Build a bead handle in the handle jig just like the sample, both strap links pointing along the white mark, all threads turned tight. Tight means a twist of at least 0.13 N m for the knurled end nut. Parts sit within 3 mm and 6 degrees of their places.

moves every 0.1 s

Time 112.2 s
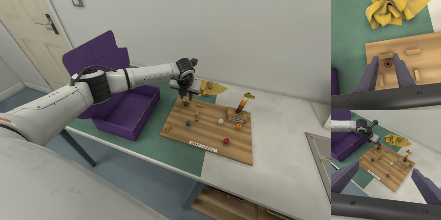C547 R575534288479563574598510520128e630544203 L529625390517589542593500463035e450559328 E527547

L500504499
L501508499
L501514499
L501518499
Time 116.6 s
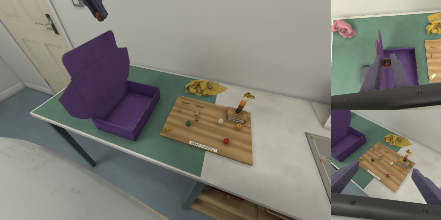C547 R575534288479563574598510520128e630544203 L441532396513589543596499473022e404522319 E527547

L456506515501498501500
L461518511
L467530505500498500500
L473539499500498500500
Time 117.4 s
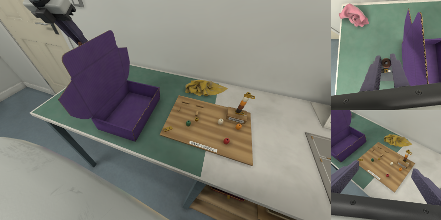C547 R575534288479563574598510520128e630544203 L414560398510589544597500477022e386534304 E527547

L480549493500498500500
L481549494500498499500
L482548495500497499500
L486542496500496500500
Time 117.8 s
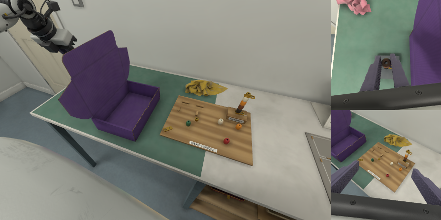C547 R575534288479563574598510520128e630544203 L406582395509589545598500481022e379536294 E527547

L490535497500495500500
L495523498500496500500
L498513499500497500500
L499506500
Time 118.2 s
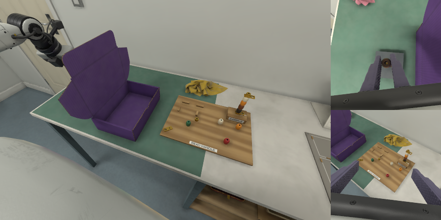C547 R575534288479564574598510520128e630544203 L403593395506589545599500487022e377536292 E527547

L500503500500499500500
hold
hold
L500500500
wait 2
L500502500
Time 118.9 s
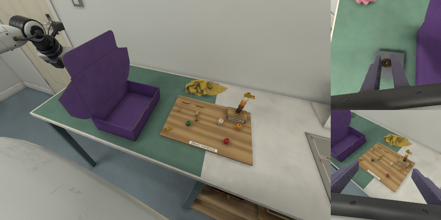C547 R575534288479563574598510520128e630544203 L403594395506589545599500488022e377536292 E527547

L500504500
L500506500
L501507501
L501507501
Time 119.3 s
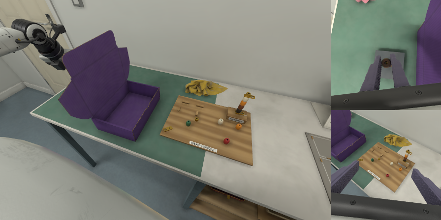C547 R575534288479563574598510520128e630544203 L403596395506589545599500487022e377536292 E527547

L500507500
L500506500
L500503500
L500501500
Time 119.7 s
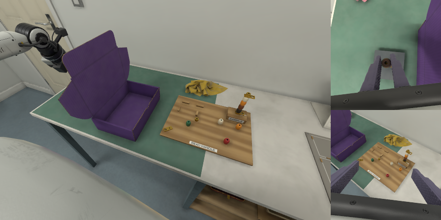C547 R575534288479563574598510520128e630544203 L403599395506589545599500487022e378536292 E527547

hold
hold
L500508500
L500517500
L500528500
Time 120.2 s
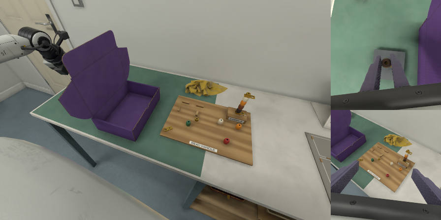C547 R575534288479563574598510520128e630544203 L403602395506589545599500487022e378536292 E527547

L500536500
L500536500
L500529500
L500519500
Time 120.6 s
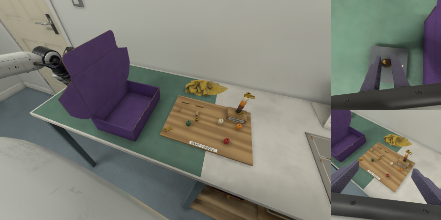C547 R575534288479564574598510520128e630544203 L403617395506589545599500488022e379538294 E527547

L500510500500500500513
hold
hold
hold
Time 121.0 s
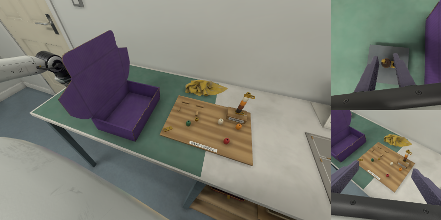C547 R575534288479563574598510520128e630544203 L403620395506589545599500488035e379539295 E527547

hold
hold
L500494500
L500486500
L500475500
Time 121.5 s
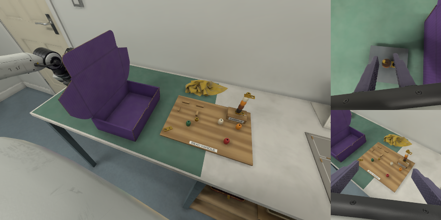C547 R575534288479564574598510520128e630544203 L403616395506589545599500488035e379538294 E527547

L500463500
L500454500
L500448500
L500446499500502500500
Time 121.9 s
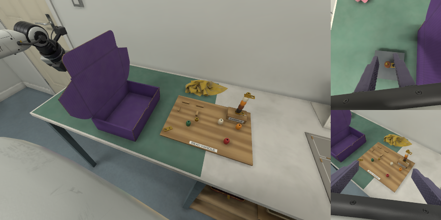C547 R575534288479564574598510520128e630544203 L403594395506589546599500487035e377536292 E527547

L501446499500503500500
L501447500500503500500
L501447500499504500500
L502446499499504500500
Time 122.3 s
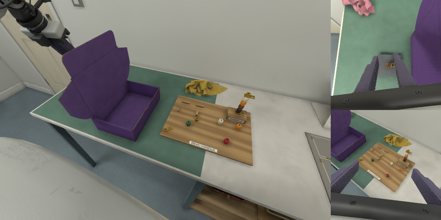C547 R575534288479564574598509520128e630544203 L404570394509589545598499481035e379535295 E527547

Re501500500 L502446499500504500500e511494517
L502447499500504501500
L503448499500504501500
L510457496500504500500
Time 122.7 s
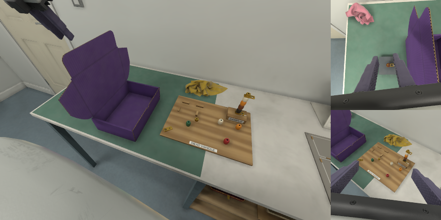C547 R575534288479563574598509520128e630544203 L405548393512589544597500475035e385532303 E527547

L519466493500504500500
L531479488500504501500
L542489485500504500500
L548496482500504500500
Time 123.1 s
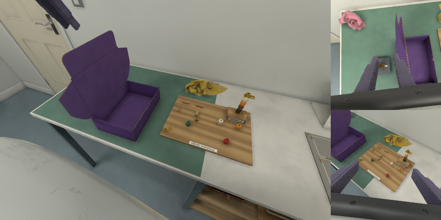C547 R575534288479564574598509520128e630544203 L420539388514589544595500469035e389530307 E527547

L550500481500504500500e504498504
L551502481500505500500e505499505
L551504482500505499500e507500507
L550510484499505499500e509499508
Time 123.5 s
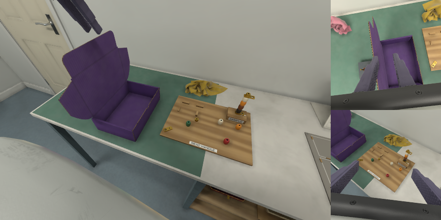C547 R575534288479563574598509520128e630544203 L443540380517589543593501463035e391530310 E527547

L549515486499505499500e510500509
L548520489500504499500e512504511
L548524490500504499500e512507511
L548526491500505499500e513506511
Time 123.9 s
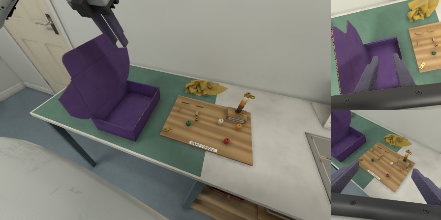C547 R575534288479564574598510520128e630544204 L464549375520589542590500457035e396531314 E527547

L547526491499505500500
L547526491499505500500
L547526491500505499500
L547526491500504499500
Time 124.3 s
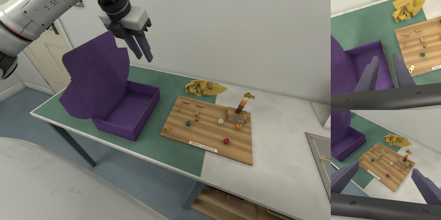C547 R575534288479564574598509520128e630544203 L485561371523589540587500451035e405534320 E527547

L547526491500504500500
L547526491500505500500
L547526491501505499500
L547526491501504499500
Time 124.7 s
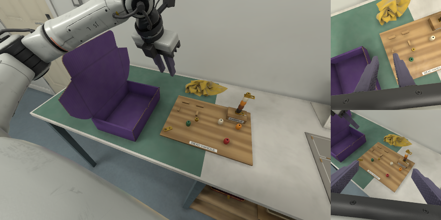C547 R575534288479564574598509520128e630544203 L506573367525589539584500445035e418538327 E527547

L547526491500504500500
L547526491500504500500e533508508
L547525491500504499500e533508506
L547525491500505499500e535511504
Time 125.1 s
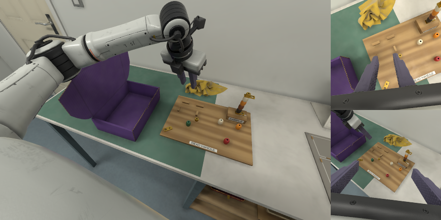C547 R575534288479564574598509520128e630544204 L527584363527589537580500440035e434542330 E527547

L547526491500505500500e537512502
L547526491501504500500e538510500
L548525491501504499500
L547526491500505499500
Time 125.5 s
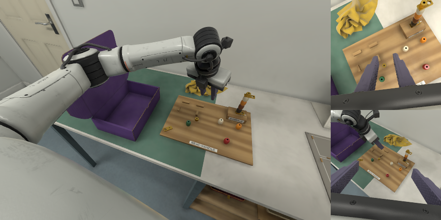C547 R575534288479564574598509520128e630544204 L548596359530589535576500435035e451546331 E527547

L546526491500505499500
L547525491501504499500
L547526491501504499500
L547526491501504499500
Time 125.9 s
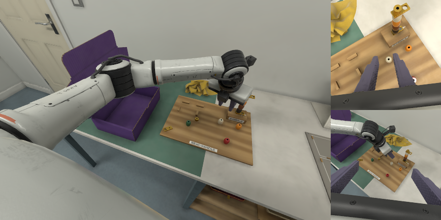C547 R575534288479564574598509520128e630544204 L568607355532589533572500430035e470551326 E527547

L546526492500505500500
L543526492500506500500
L537525493501507499500
L527523495501509499500
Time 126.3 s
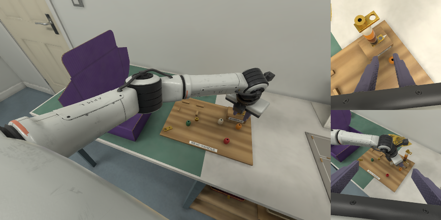C547 R575534288479564574598509520128e630544204 L586619351535589529564500424035e488554316 E527547

L517521497501510499500
L508515499501508499500
L502509500500505499500
L500504501500503499500
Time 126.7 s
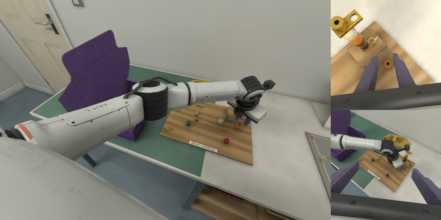C547 R575534288479564574598510520128e630544204 L589625351538589526556500417035e492557312 E527547

hold
hold
L500504500
L500509500
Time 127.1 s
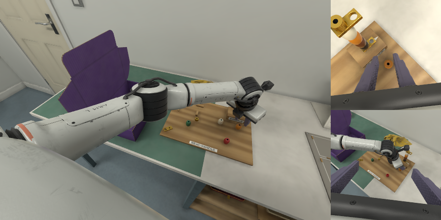C547 R575534288479563574598510520128e630544204 L589626351539588526556500417035e491558312 E527547

L500515499
L500518498
L500516498
L500510500
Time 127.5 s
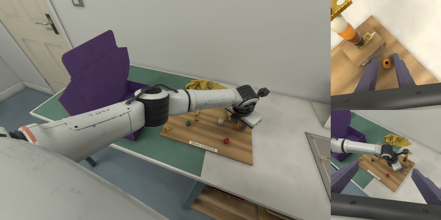C547 R575534288479564574598510520128e630544204 L589633350539588526556500417035e492561310 E527547

L500505500
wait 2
L500500500
L500500500500500500465
hold
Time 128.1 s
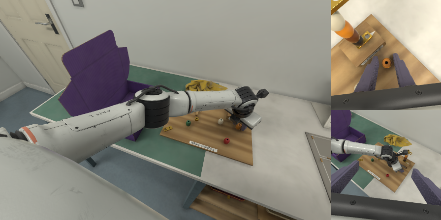C547 R575534288479563574598510520128e630544204 L589633350539588526556500417035e492561310 E527547

hold
hold
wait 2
L500499500
L500494500
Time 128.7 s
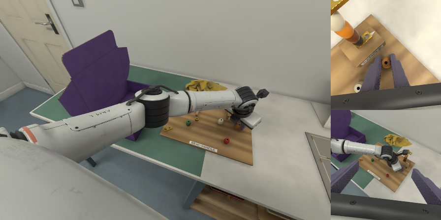C547 R575534288479563574598510520128e630544204 L589633350539588526556500417022e492561310 E527547

L499488501
L493479502
L486471503500499500500
L475467505500497500500
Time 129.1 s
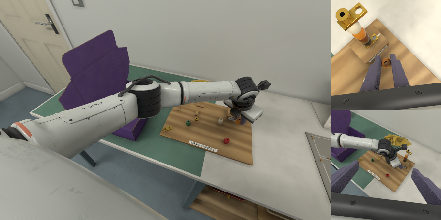C547 R575534288479563574598510520128e630544204 L585623351539588527557500418022e487558315 E527547

L466467507499496501500
L459468508499496501500
L455470508499496501500
L454471509499496500500
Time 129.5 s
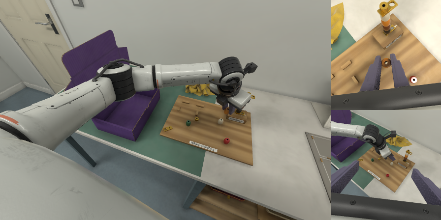C547 R575534288479563574598510520128e630544204 L567609355537588529562500421022e470553326 E527547

L454471510499496500500
L454471510499495501500
L454471509499495501500
L454471509500496501500
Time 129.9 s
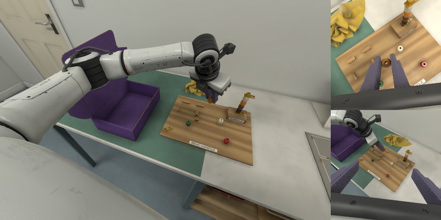C547 R575534288479563574598510520128e630544204 L547596359535588532567500426022e451548330 E527547

L454471509500496501500
L454472509499495501500
L454471510499495500500
L454471509499496500500
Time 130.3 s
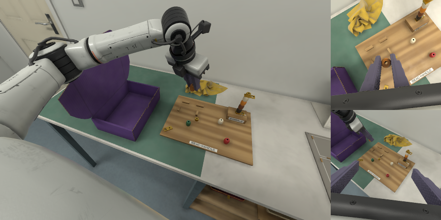C547 R575534288479563574598510520128e630544204 L527583363533588534572500430022e434543330 E527547

L454471509499496501500
L454471509500495501500
L454471510500495501500
L454471509499496501500
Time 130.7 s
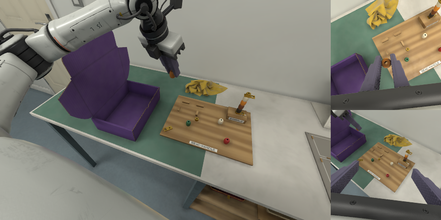C547 R575534288479563574598510520128e630544204 L506570367530588536576500435022e419538327 E527547

L455471509499496500500
L455471509500495500500
L454471509500495500500
L454471509500496501500
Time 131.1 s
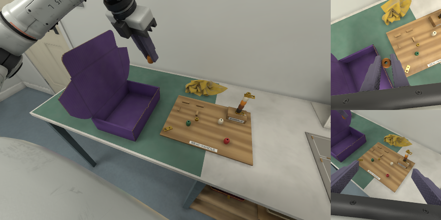C547 R575534288479563574598510520128e630544204 L486557370528588538580500441022e407534321 E527547

L455471510500496501500
L455471510500495501500
L454471509500495500500
L454471509500495500500
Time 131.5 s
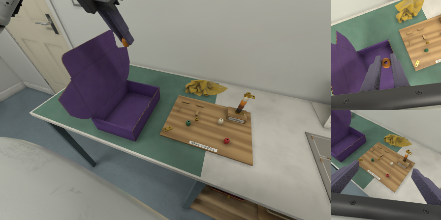C547 R575534288479563574598510520128e630544204 L466544374526588539584500446022e399531316 E527547

L455472509500495501500e490490491
L455474510500495501500e491490492
L453476511500495500500
L452482514500496500500
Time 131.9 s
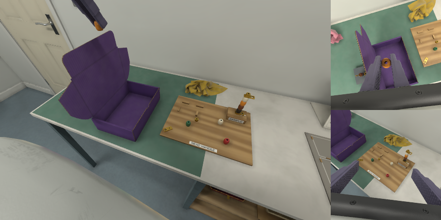C547 R575534288479563574598510520128e630544203 L446534379523588541588499452022e395528312 E527547

L451490516500496501500
L453498517500495501500
L455506517501495501500
L461518516501495501500
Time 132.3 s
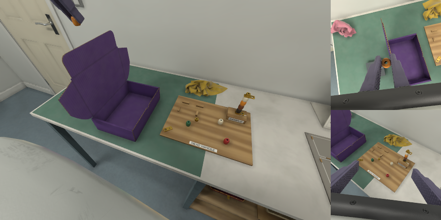C547 R575534288479563574598510520128e630544203 L425534386520589542591500458022e392527310 E527547

L468530513501495500500
L475540510500495500500
L481547508500496500500
L484550507500496500500
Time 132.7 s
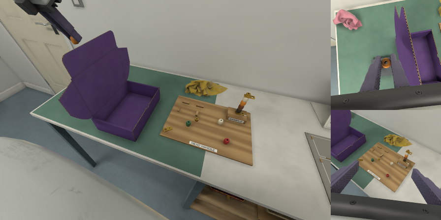C547 R575534288479563574598510520128e630544203 L415553390517589543593500464022e384533302 E527547

L483551506501495500500
L483551506500495500500
L484551507500496500500
L485549507500495500500
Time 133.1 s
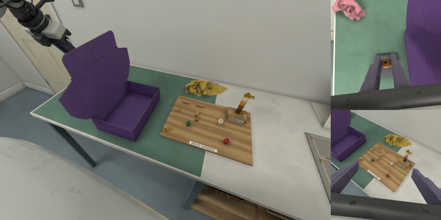C547 R575534288479563574598510520128e630544203 L407576393513589544596500471022e379535294 E527547

L486547505501493500500
L489540503501491500500
L493532502500490500500
L497520501500492500500
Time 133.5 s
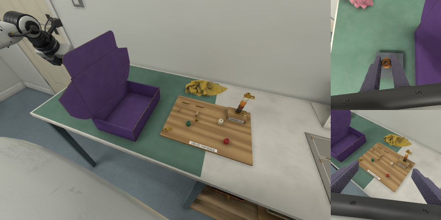C547 R575534288479563574598510520128e630544203 L403592395507589546599500484022e377535291 E527547

L499511500500495500500
L499504500500497500500
L500502500
hold
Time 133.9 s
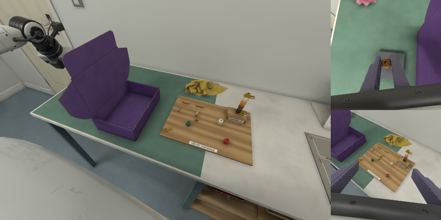C547 R575534288479563574598510520128e630544203 L403594395506588546599500488022e377536291 E527547

hold
hold
L500502500
L500504500
L500507500
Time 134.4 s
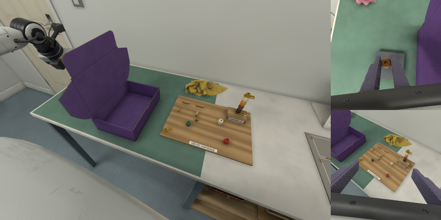C547 R575534288479563574598510520128e630544203 L403595395506588546599500488022e377536291 E527547

L500508500
L500508500
L501506500
L501504500
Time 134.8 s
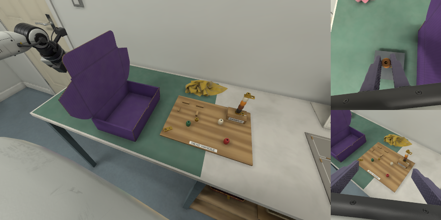C547 R575534288479563574598510520128e630544203 L403598395506588546599500488022e377536292 E527547

L500503500
hold
L500501500
hold
hold
